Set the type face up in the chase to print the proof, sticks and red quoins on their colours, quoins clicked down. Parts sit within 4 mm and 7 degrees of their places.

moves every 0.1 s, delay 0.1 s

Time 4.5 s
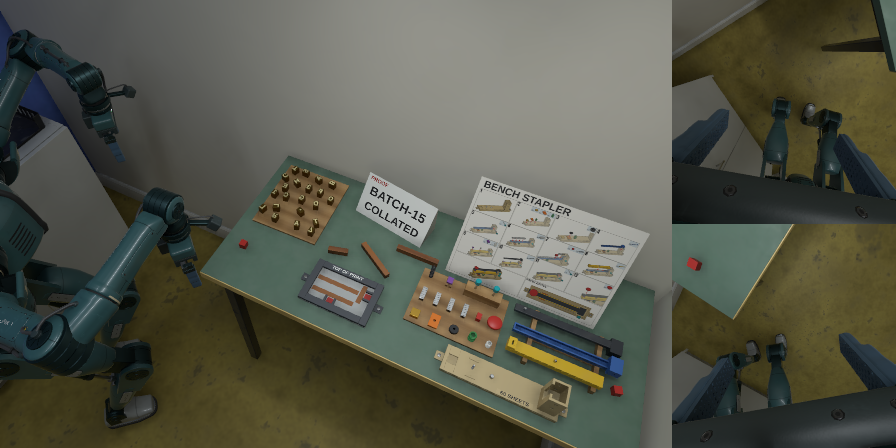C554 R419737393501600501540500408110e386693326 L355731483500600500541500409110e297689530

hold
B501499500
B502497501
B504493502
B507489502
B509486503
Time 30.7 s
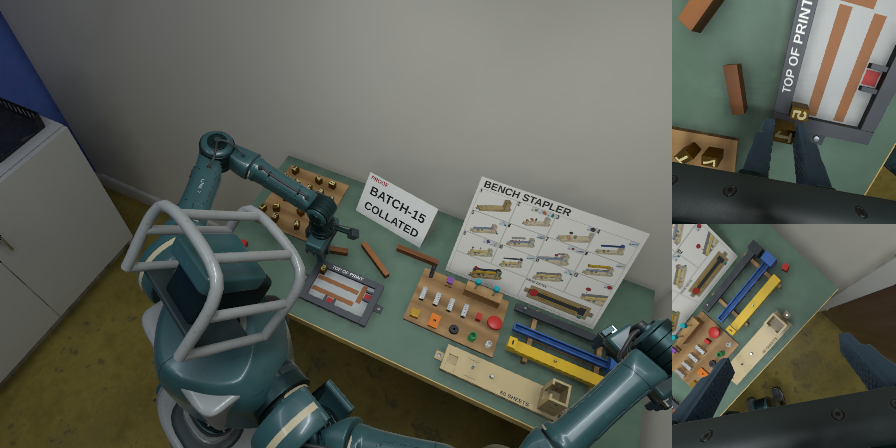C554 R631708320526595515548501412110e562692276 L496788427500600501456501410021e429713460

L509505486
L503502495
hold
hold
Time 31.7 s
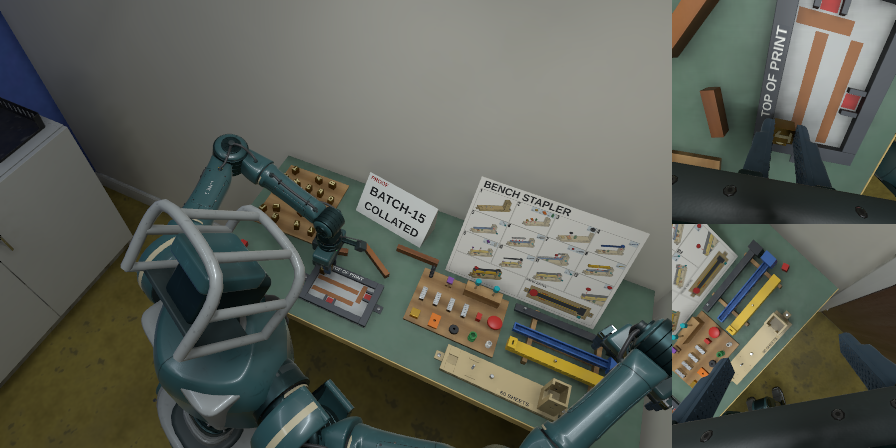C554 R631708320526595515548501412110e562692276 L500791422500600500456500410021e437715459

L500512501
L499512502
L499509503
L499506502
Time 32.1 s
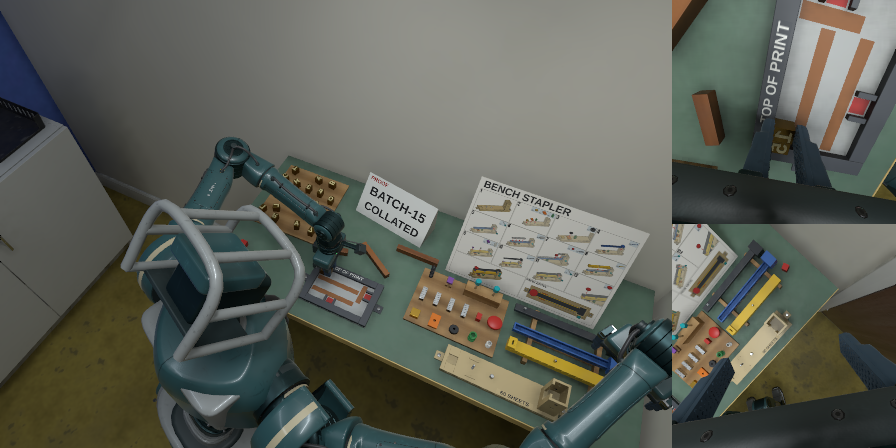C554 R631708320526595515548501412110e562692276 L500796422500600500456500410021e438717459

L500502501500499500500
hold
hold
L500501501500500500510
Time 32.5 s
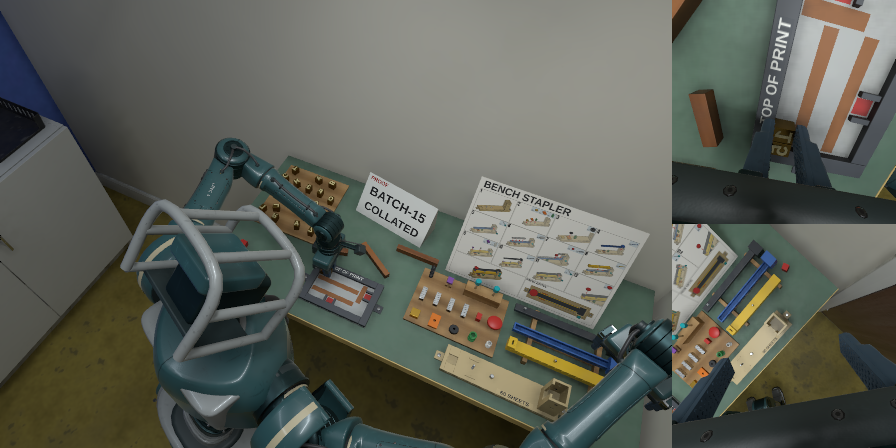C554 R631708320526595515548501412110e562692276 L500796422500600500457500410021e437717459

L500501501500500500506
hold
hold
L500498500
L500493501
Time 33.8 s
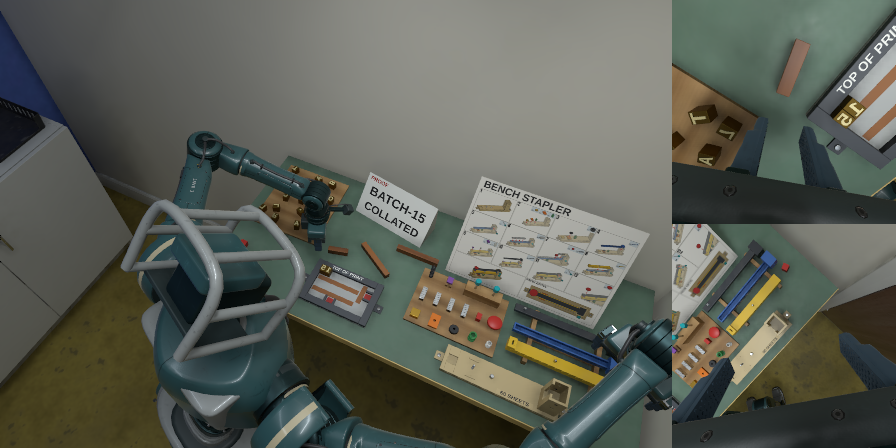C554 R631708320526595515548501412110e562691275 L489789448500600500510500400034e415715461

L475502561500463500500e475503498
L478504553500468500500e481505498
L483505542500474500500e490504499
L489505526500484500500e494501499
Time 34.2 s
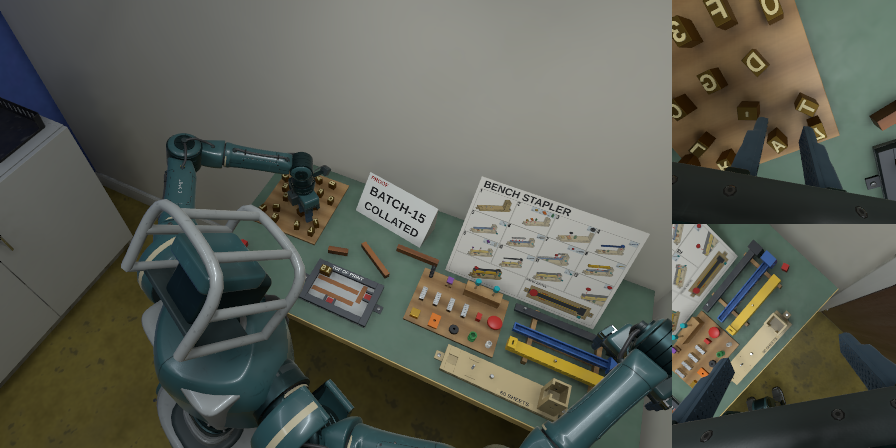C554 R631708320526595515548501412110e562692276 L479790472500600500557500418034e406716460

L495502513500492500500
hold
L500500501
hold
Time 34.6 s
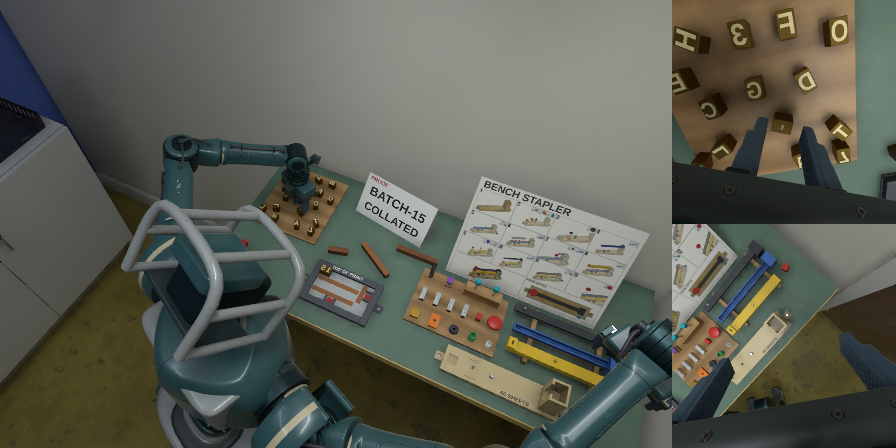C554 R631708320526595515548501412110e562692276 L477791477500600500566500425034e406716460

hold
L500503500
L499506500
L499508500
L500509500
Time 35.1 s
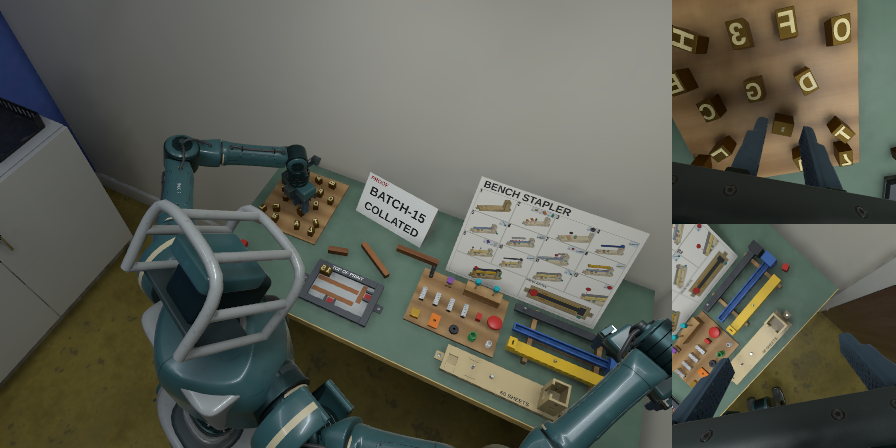C554 R631708320526595515548501412110e562692276 L477793477500600500565500424034e406716460

L500509500
L500507500
L500504500
L501502500500500500466
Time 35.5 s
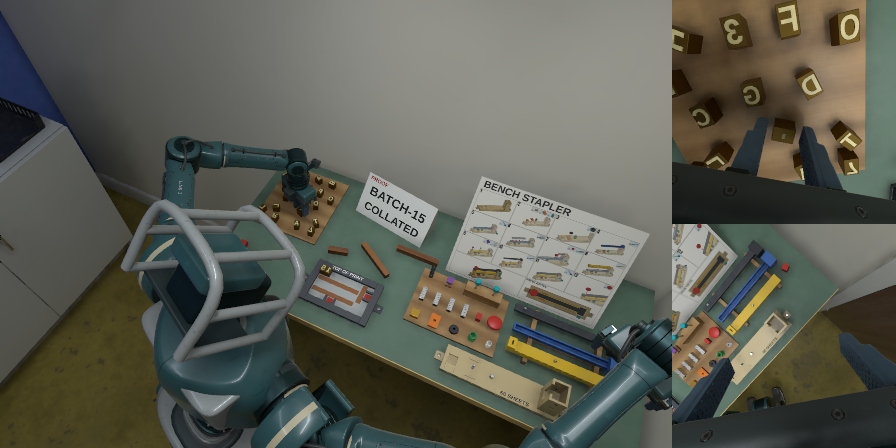C554 R631708320526595515548501412110e562692276 L477796477500600500565500424034e407718460

hold
hold
hold
L500499500
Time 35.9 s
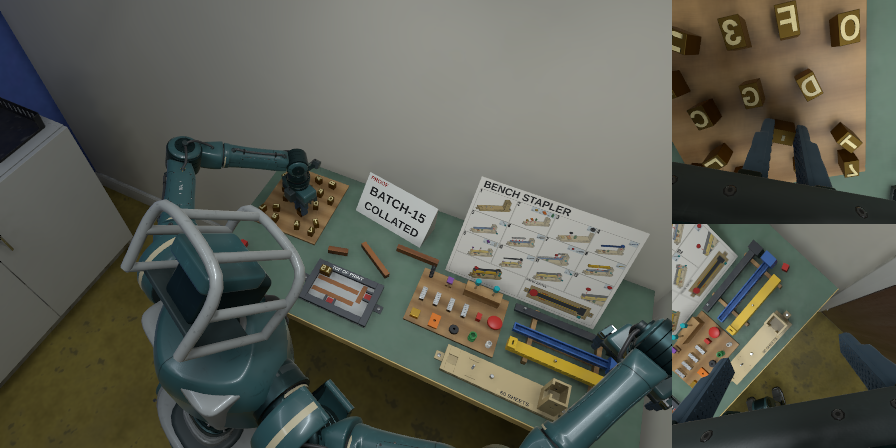C554 R631708320526595515548501412110e562692276 L477797477500600500565500424021e407718460

L500493500
L500485499
L503477492501504500500
L507474483500510500500
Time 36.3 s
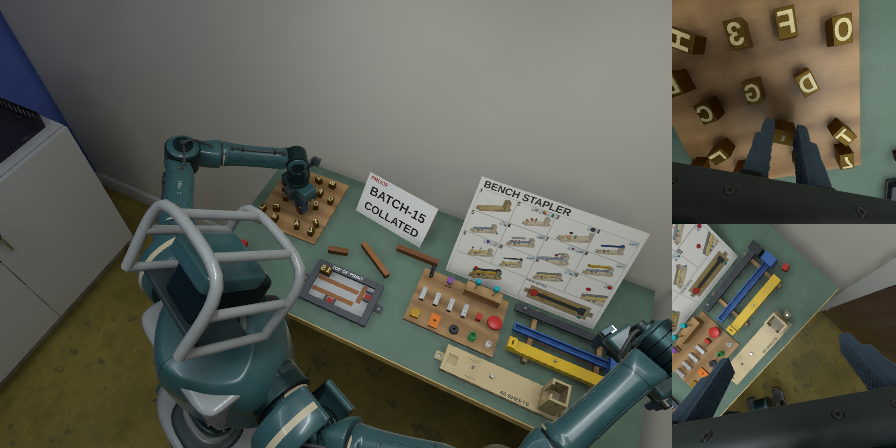C554 R631708320526595515548501412110e562692276 L477793477500600500565500424021e406717460

L515480468500519500500
L522491454500526500500e516494502
L526498444500532500500e526493502
L528499440500535500500
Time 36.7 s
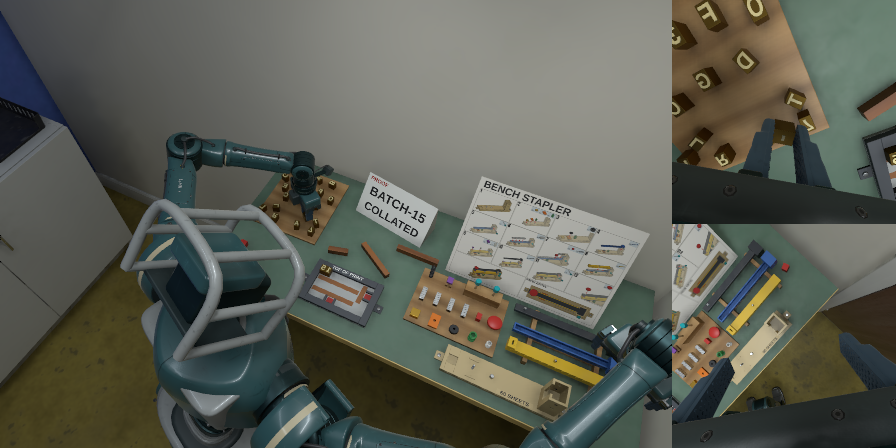C554 R631708320526595515548501412110e562692276 L485786459500600500534500406021e412713461

L528500438500536500500
L529501439500536500500
L528505441500535500500
L526507445500532500500e546499493
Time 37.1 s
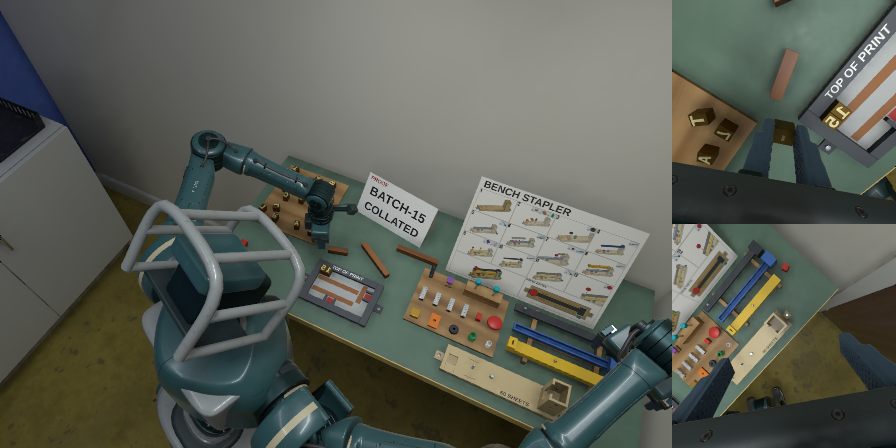C554 R631708320526595515548501412110e562692276 L497787433500600501483501402021e429713460

L520508456500525500500
L514507470500517500500
L507505485499508500500
L503503496499503500500
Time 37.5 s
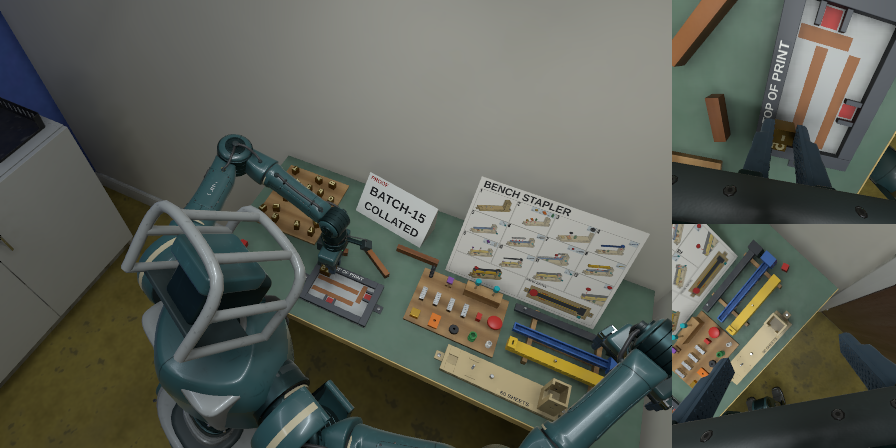C554 R631708320526595515548501412110e562692276 L504790420500600500457500410021e441714457

L500501500
hold
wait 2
L500501501
L500504501
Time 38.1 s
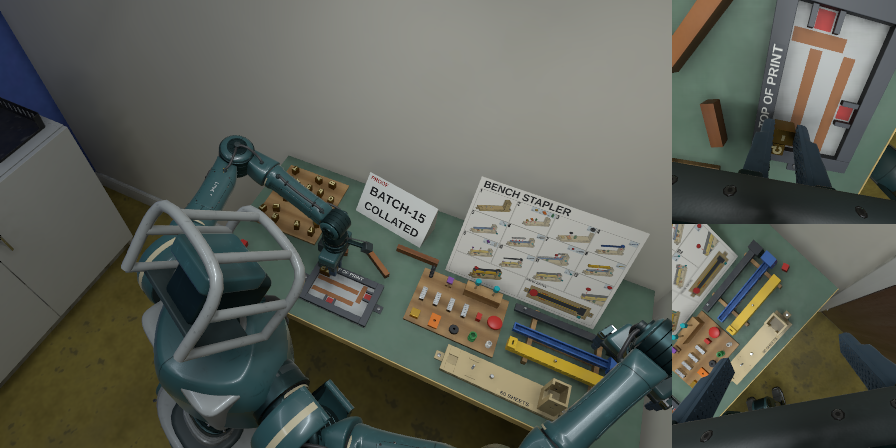C554 R631708320526595515548501412110e562692276 L504790420500600500456500410021e441714457

L500508500
L500511500
L500513501
L499512503
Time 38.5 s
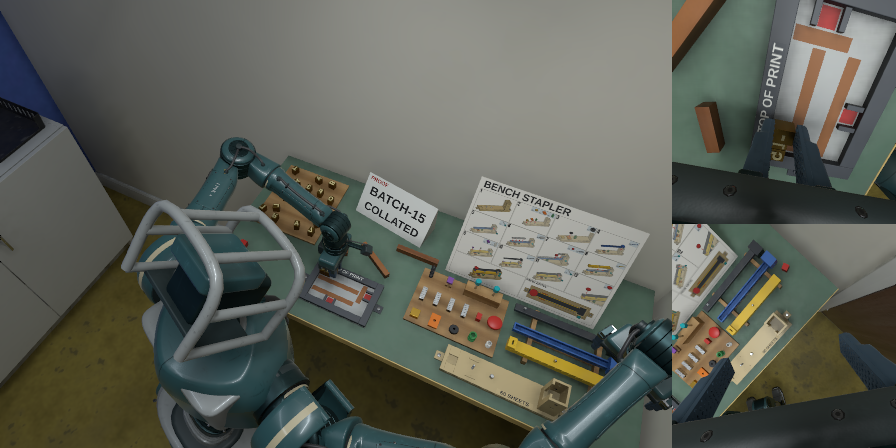C554 R631708320526595515548501412110e562692276 L504794420500600500457500410021e442716457

L499509503
L499505502
hold
L500501501
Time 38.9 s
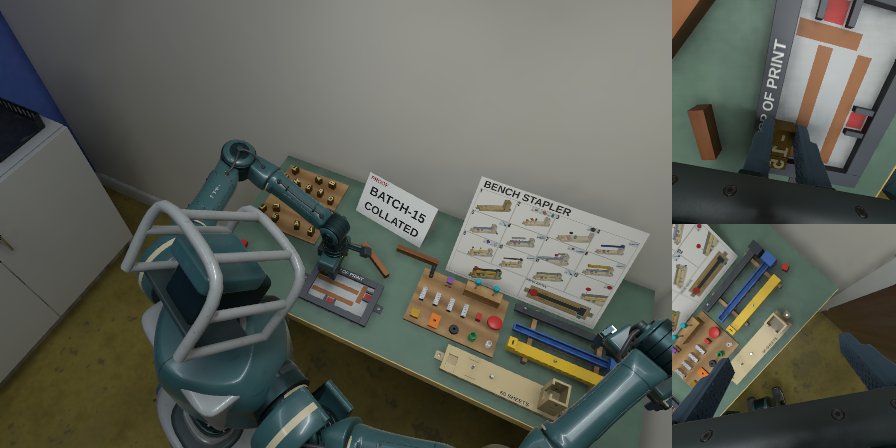C554 R631708320526595515548501412110e562692276 L503797420500600499456499410021e441718458

hold
hold
L501501501501500500510
L501501501501500500506
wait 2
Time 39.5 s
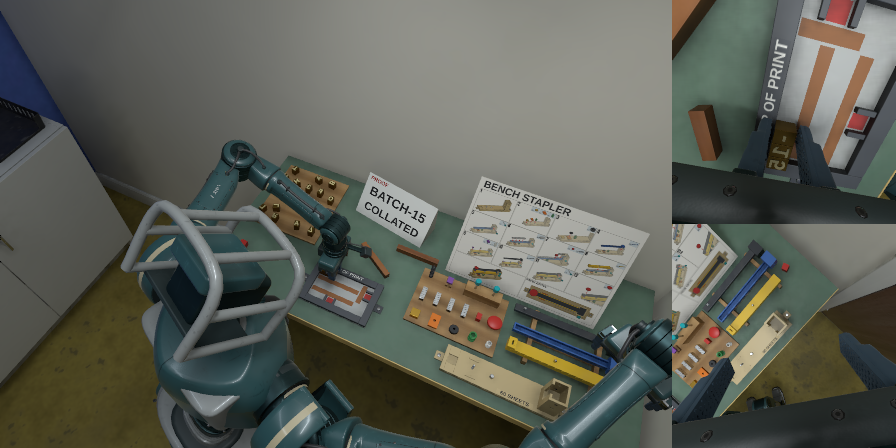C554 R631708320526595515548501412110e562692276 L503797421500600500457500410027e442718457

L499498500
L499493501
L499486504500498500507
L495481514500495500500
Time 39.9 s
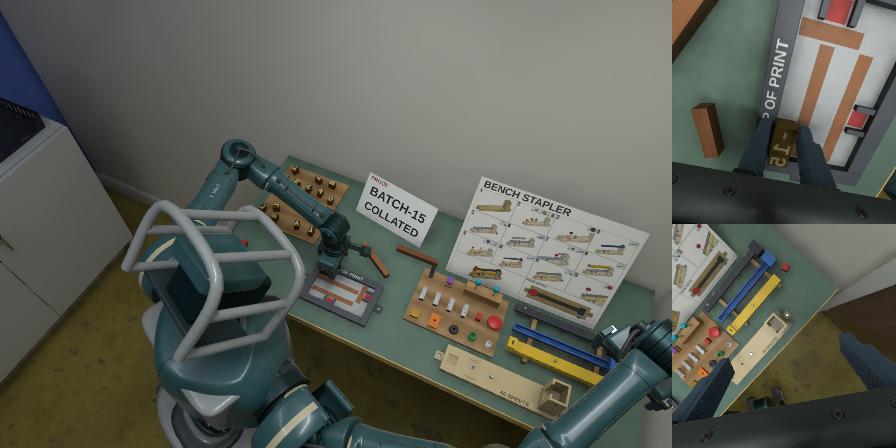C554 R631708320526595515548501412110e562692276 L503794421500600500457500410032e441717458

L490481527500491500500e476489506
L484488544500485499500e466493507
L480496556500480500500e459496507
L477500563499478500500e459501505
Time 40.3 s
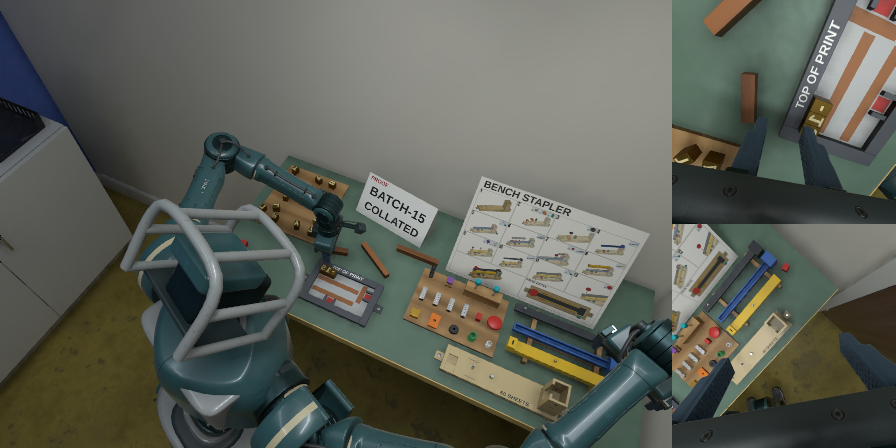C554 R631708320526595515548501412110e562692276 L497789438500600500476500403034e428714460

L477499565500478500500e463502502
L476500566500478500500e469504501
L477500565500478500500e477505500
L478499565500477500500e481500499
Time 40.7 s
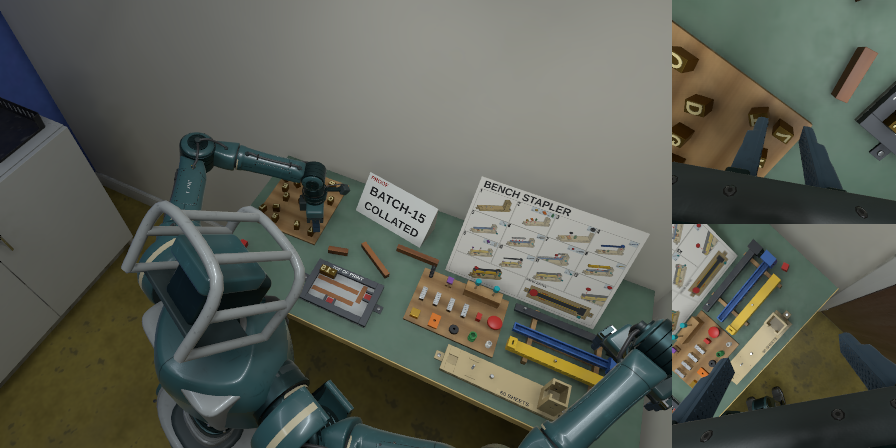C554 R631707320526595515548501412110e562692276 L487789465500600499508499400034e414715461

L477502566500477500500e487504499
L477501566501478500500e495503500
L477502564501478500500e502504501
L480503557501481500500e507505501
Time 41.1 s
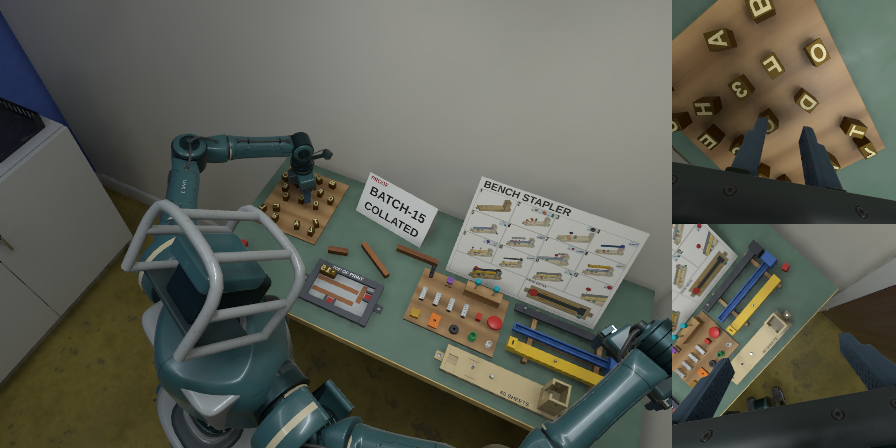C554 R631708320526595515548501412110e562692276 L478789493500600500540500408034e411716461

L484505546500485500500e511505501
L491504530500490500500
L495503516501494500500
hold
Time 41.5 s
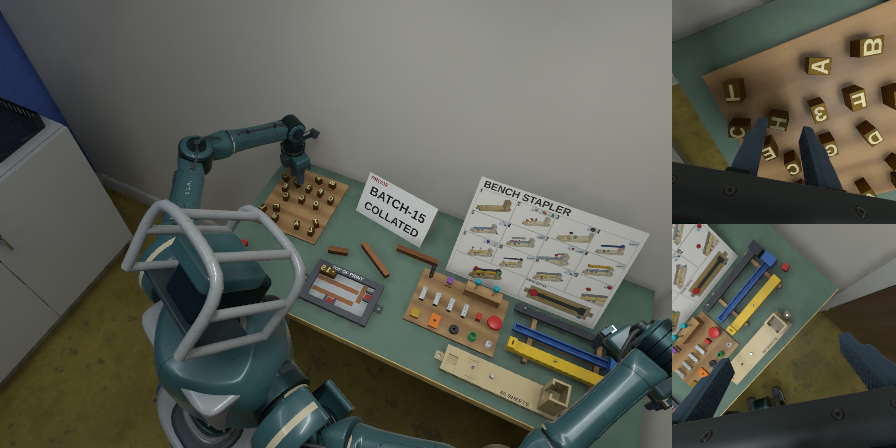C554 R631708320526595515548501412110e562692276 L473791506500600499554499416034e415718461

hold
hold
L500502501
L500505501
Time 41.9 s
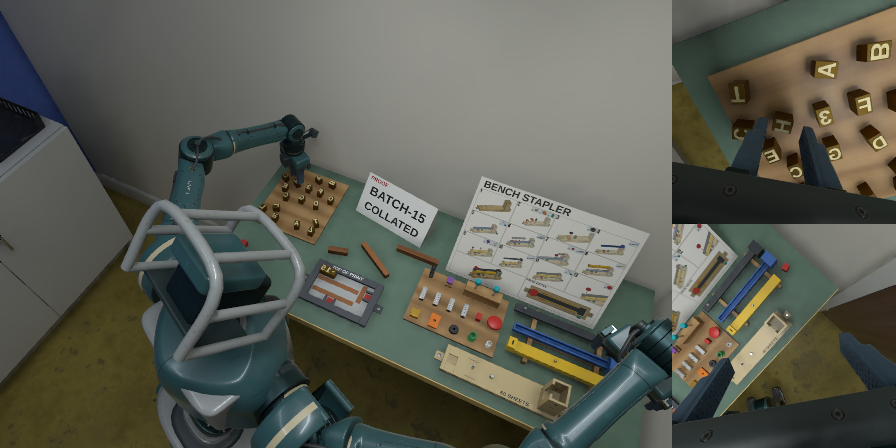C554 R631708320526595515548501412110e562692276 L472792507500600500555500416034e415718461

L501508500
L501510500
L500509500
L500507500
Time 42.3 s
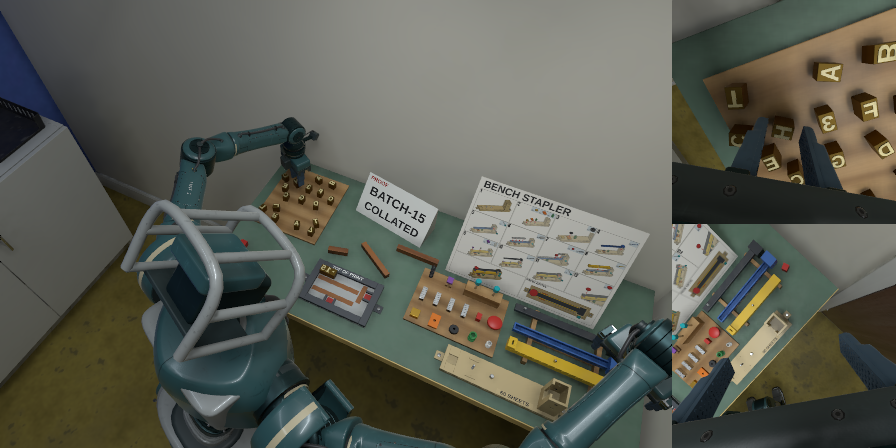C554 R631708320526595515548501412110e562692276 L473795507500600500555500416034e415719461

L500504500
L500502500500500500466
hold
hold
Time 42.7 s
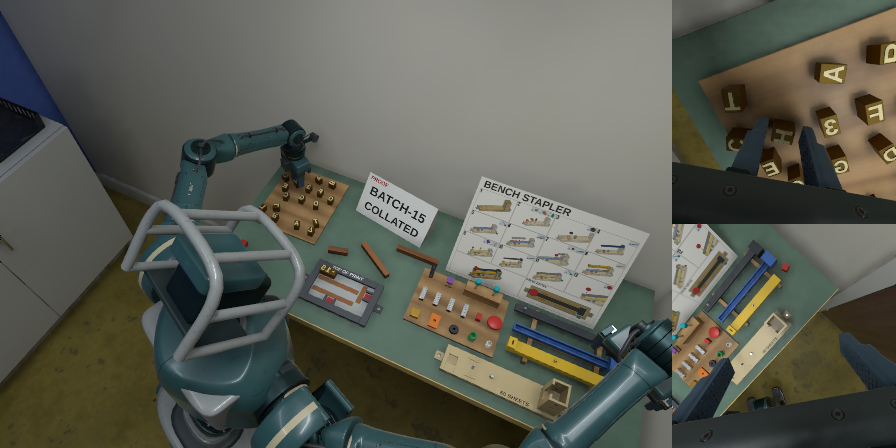C554 R631708320526595515548501412110e562692276 L473796507500600500555500416025e416720461

hold
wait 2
L500499500
L500494500
L500486499
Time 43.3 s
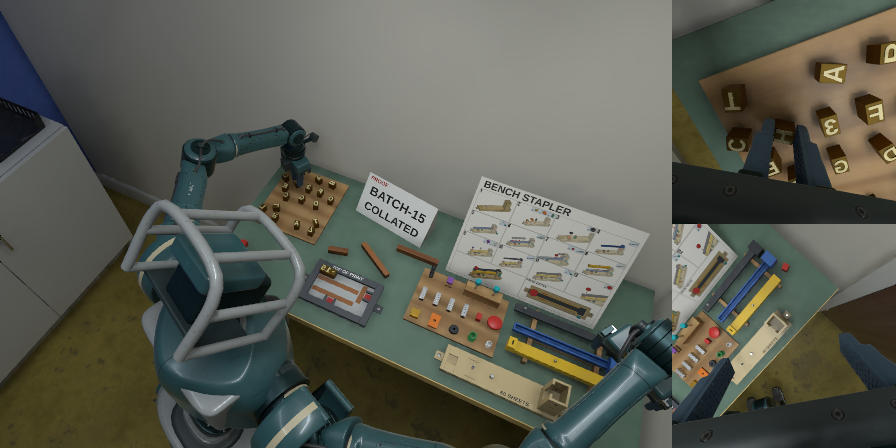C554 R631708320526595515548501412110e562692276 L473796507500600500555500416021e416720461

L503477492500503500500
L507474482500506500500
L514480466500511500500
L518490452500516501500e493490499
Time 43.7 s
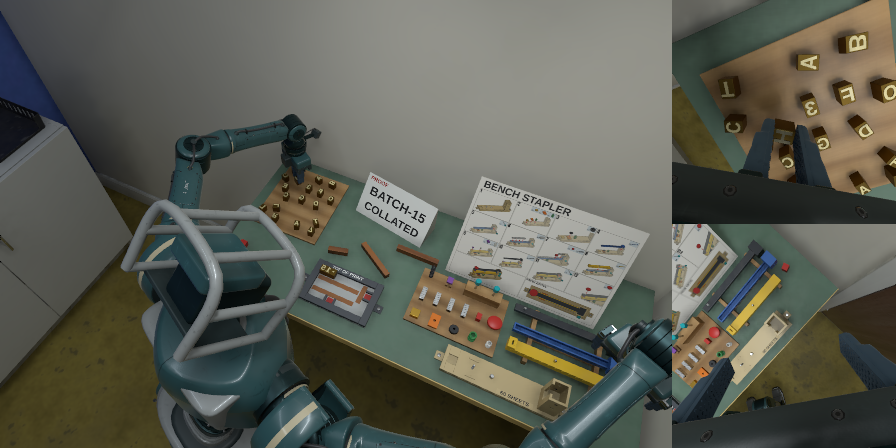C554 R631708320526595515548501412110e562692276 L475786500500600501548500412021e412716461

L522497441500519500500
L524500437499520500500
L525501435499521500500
L526500435500522500500e518497501
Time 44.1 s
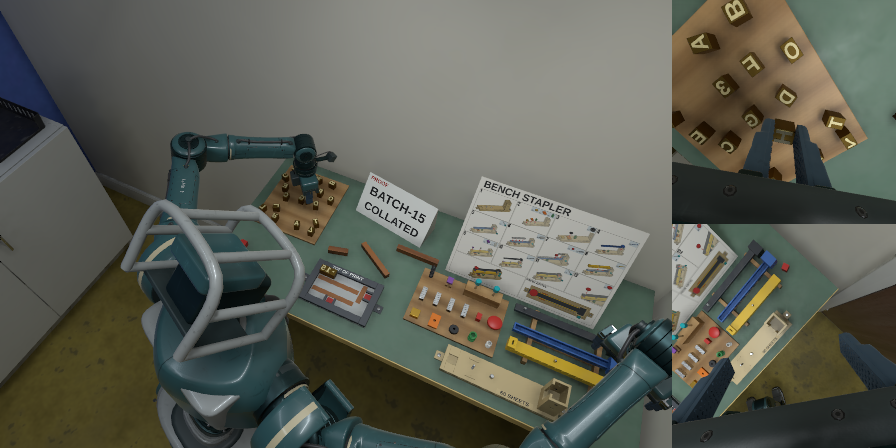C554 R631708320526595515548501412110e562692276 L485786474500600500520500402021e412715461

L526500435500522500500e524493500
L525500435499522500500
L524500436499521501500
L525500435500521500500
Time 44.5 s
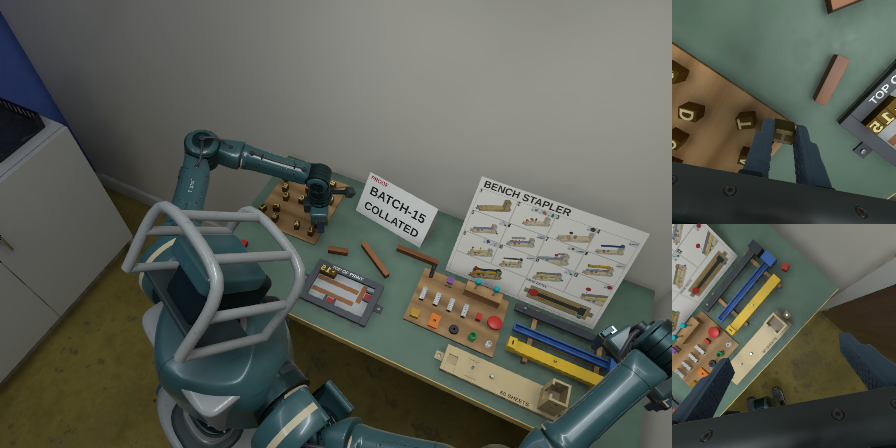C554 R631708320526595515548501412110e562692276 L496786447500600500489500401021e423713461

L525504437500521500500
L524506441500520500500e545501491
L519508451500516500500e539499490
L514508464499512500500
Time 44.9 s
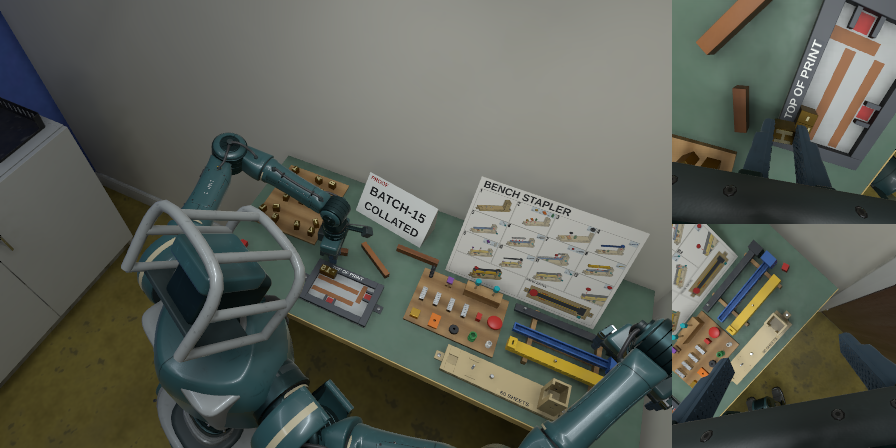C554 R631708320526595515548501412110e562692276 L505788423500600501462501407021e441713457

L507506481499506500500
L503503493
L501501499500501499500
hold
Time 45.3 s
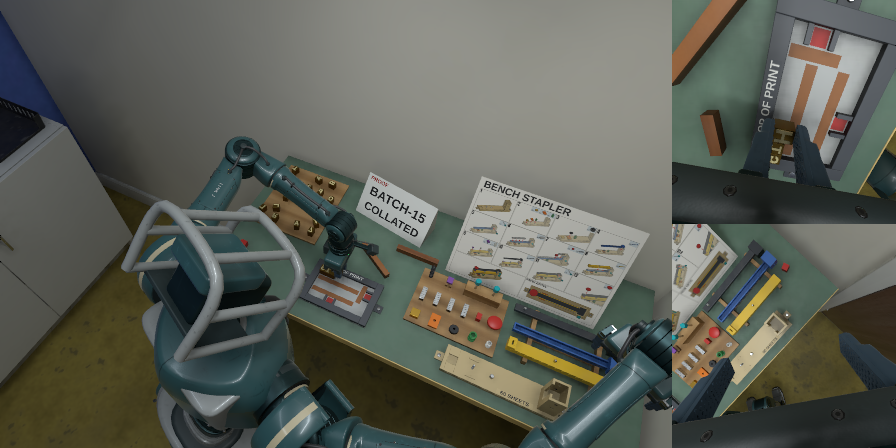C554 R631708320526595515548501412110e562692276 L507790418500600500457500410021e445714456

L500500500500500500500
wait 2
L500502501
L499504501
L499508501
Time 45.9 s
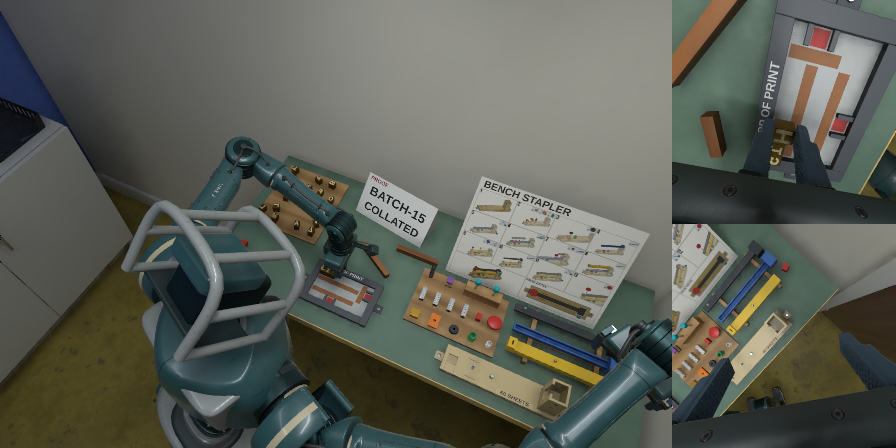C554 R631708320526595515548501412110e562692276 L507791418500600500457500410021e445714456

L499510501
L499512502
L499512502
L499509502
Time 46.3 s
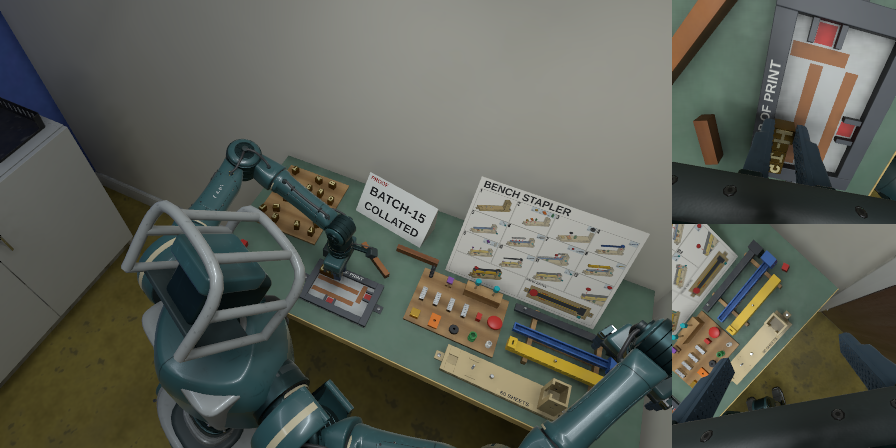C554 R631708320526595515548501412110e562692276 L507795418500600500457500410021e445717456

L500505501
L500502501
hold
hold
L500501501500500500510
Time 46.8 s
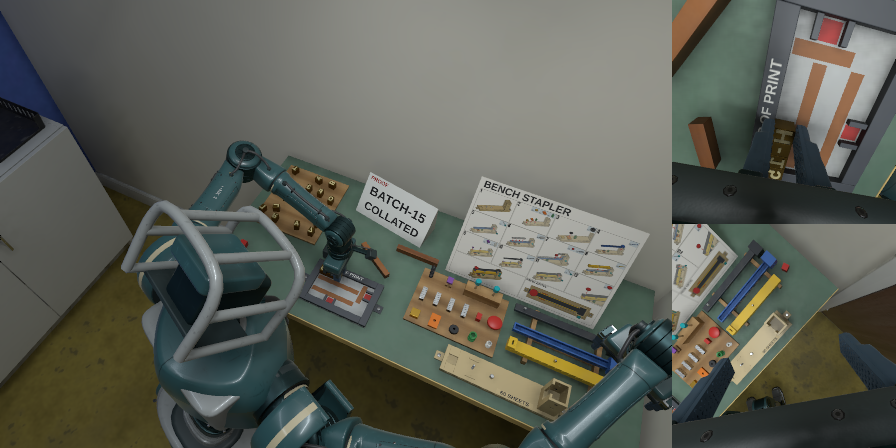C554 R631708320526595515548501412110e562692276 L507797418500600500457500410021e445718456

L500501501501500500506
hold
L500500499500500500500
L500496500
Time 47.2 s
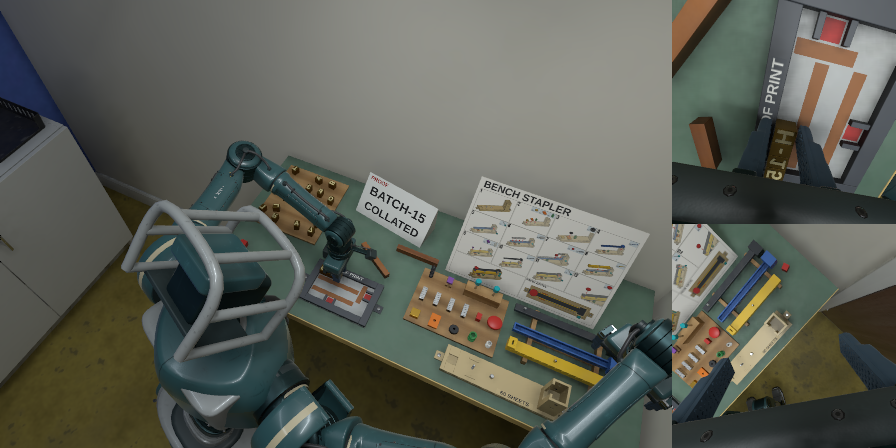C554 R631708320526595515548501412110e562692276 L507797419500600500457500410027e445718456

L499490502
L495484508
L489481518500499500500
L481484533500498500500e467491509
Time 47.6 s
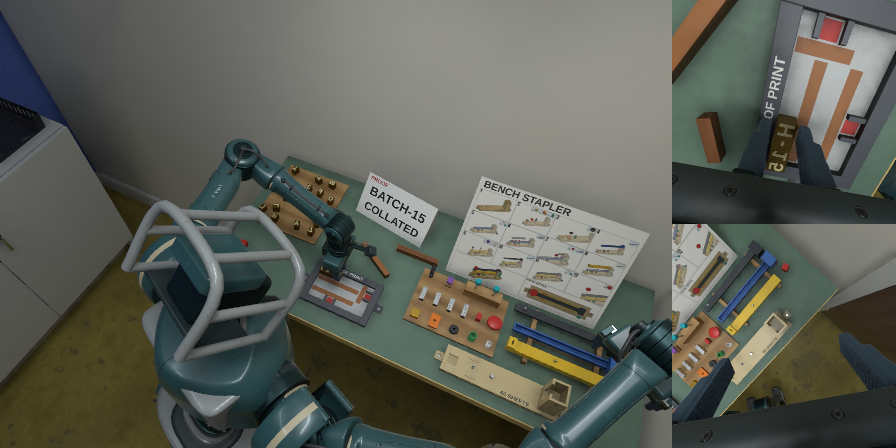C554 R631708320526595515548501412110e562692276 L505792421500600500457500410027e441715458

L474492546500497500500e456494510
L468498555500496500500e451499508
L466500559500496500500e449502505
L466500559500497500500e452503502
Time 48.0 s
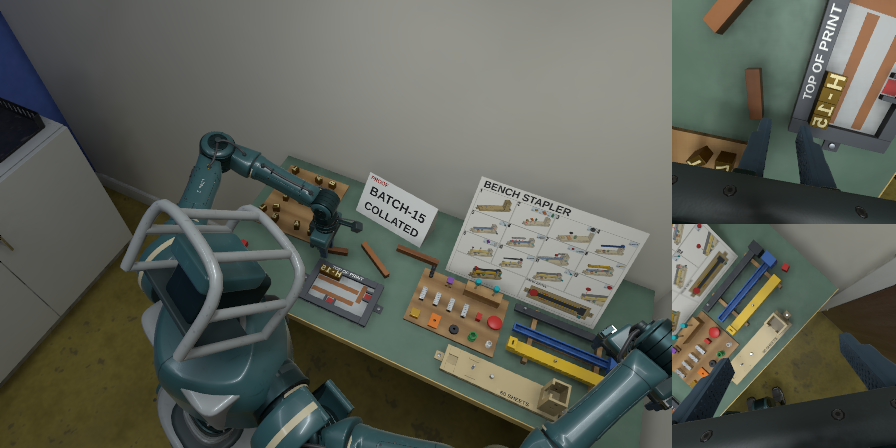C554 R631708320526595515548501412110e562692276 L494789441501600500461500408027e421714461

L465500559500497500500e458503499
L465501560500496501500e463502497
L466501560500496501500e470503496
L467501559501496500500e476503496
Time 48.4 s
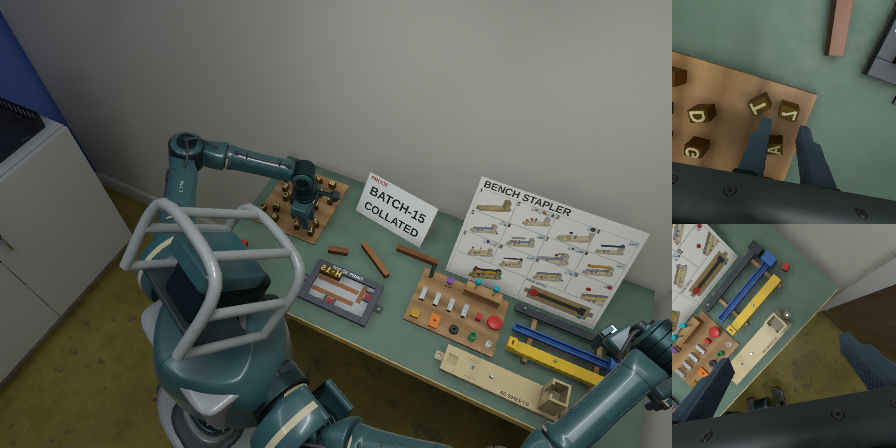C554 R631708320526595515548501412110e562692276 L480789466500600499466499406027e405715460

L468502556501497500500e480502496
L471504549501497500500
L479504536
L488503523500499500500
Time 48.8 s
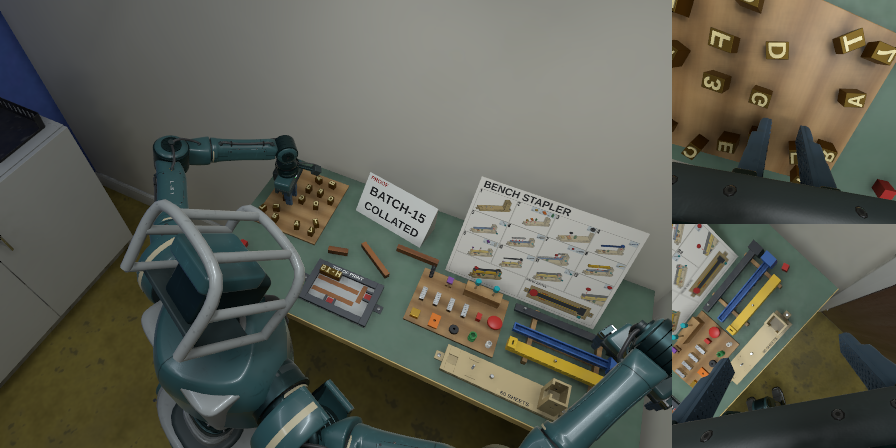C554 R631708320526595515548501412110e562692276 L468790486500600500470500405027e400716459

L495502510
L499501503
L500500500501500500500
hold
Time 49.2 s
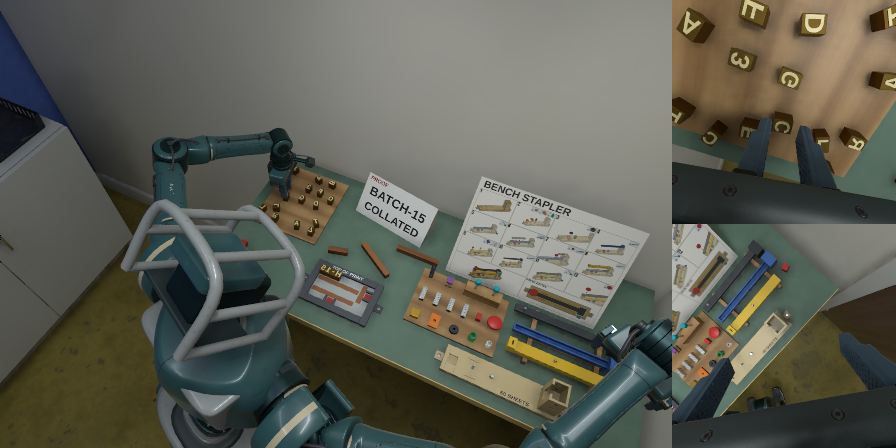C554 R631708320526595515548501412110e562692276 L464791492500600500471500404027e399717459

hold
hold
L500503500
L500506501
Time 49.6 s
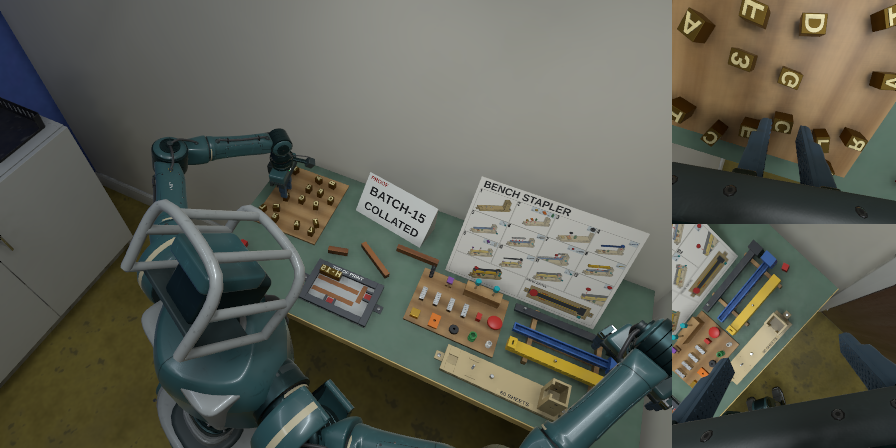C554 R631708320526595515548501412110e562692276 L464791492500600500471500404027e399717459

L500509501
L500509500
L500509500
L500507500
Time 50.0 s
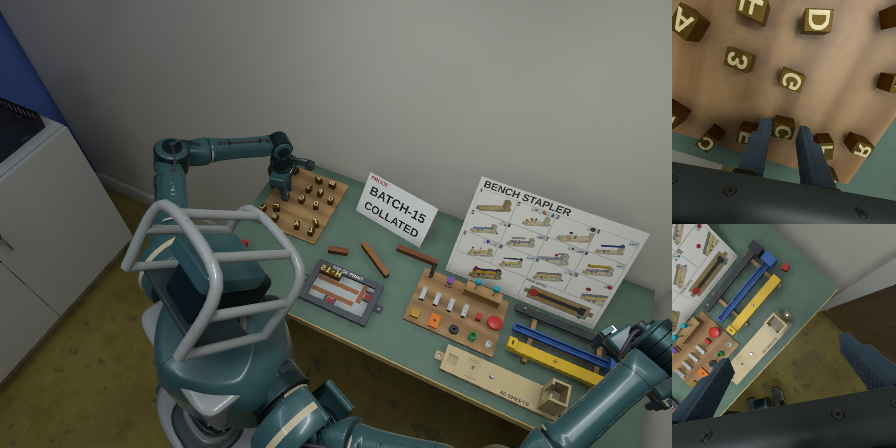C554 R631708320526595515548501412110e562692276 L464795492500600500471500404027e400718459

L500505500
L500502500500500500473
hold
hold
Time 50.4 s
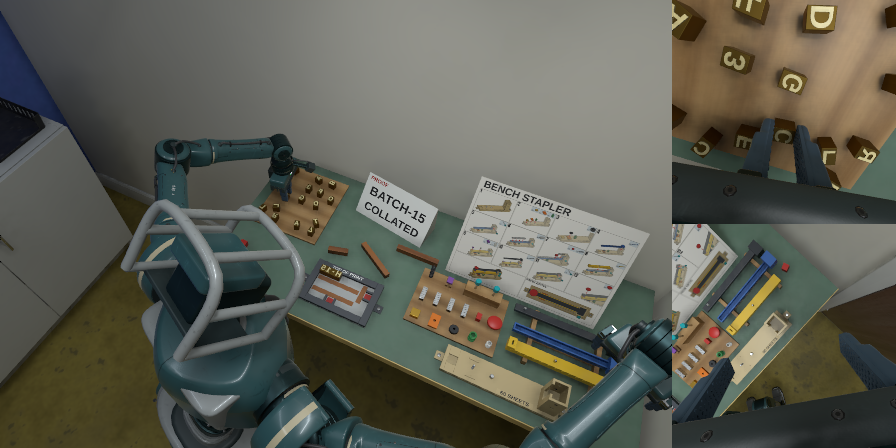C554 R631708320526595515548501412110e562692276 L464796492500600500471500404022e400719459

hold
L501499500
L500493500
L501486499
L504478492500501500500
L510474483
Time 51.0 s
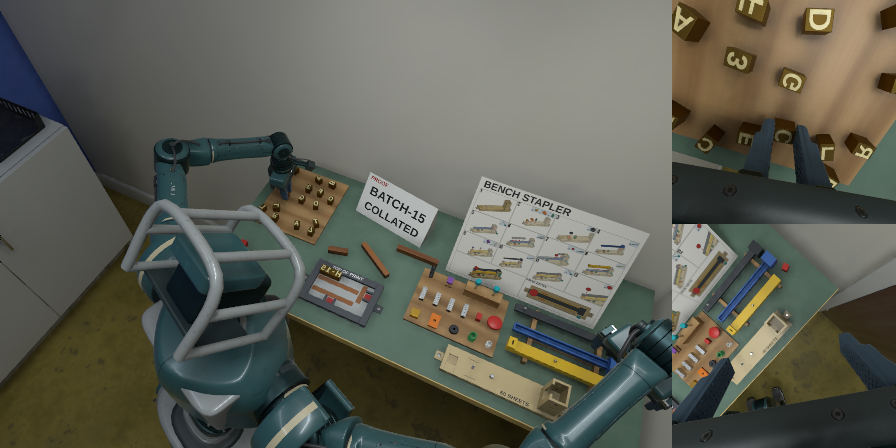C554 R631708320526595515548501412110e562692276 L465793492500600500471500404021e399717459

L518480469500502500500e502491500
L526490457500502500500e510492502
L532497447500503501500e520495504
L535499443499503500500e525496504
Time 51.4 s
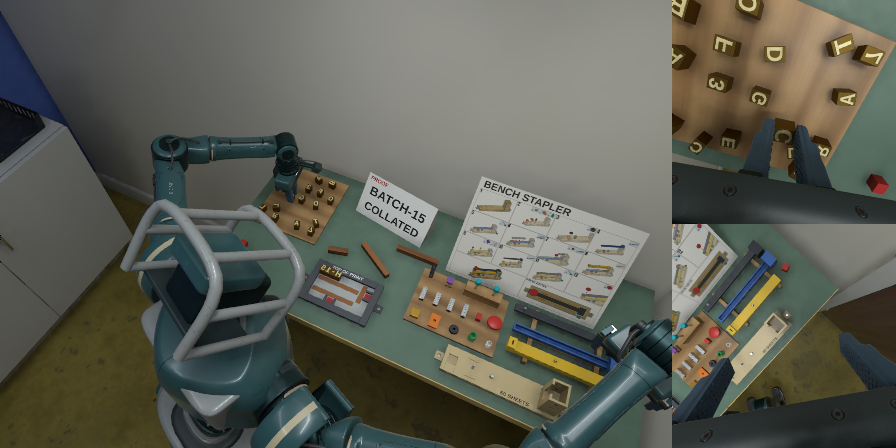C554 R631708320526595515548501412110e562692276 L473786477500600501468501405021e403714459

L536500442499503500500e531495504
L536500441500503500500
L536500440500504500500
L536501441499504500500
